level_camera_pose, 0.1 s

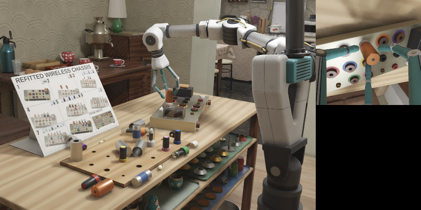R 65 441 1740, 29 93 22, 74 -36 57, 51, tips 0 -32 199, 28 16 200, -28 16 199. Base. Camera 548, 1 28 96, 100 -3 0
R516610685529593522574464557051t500500500i500500500m500500500 B500500500

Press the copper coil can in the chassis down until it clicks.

R517610685521596516576473559047t500503499i497498499m503498499
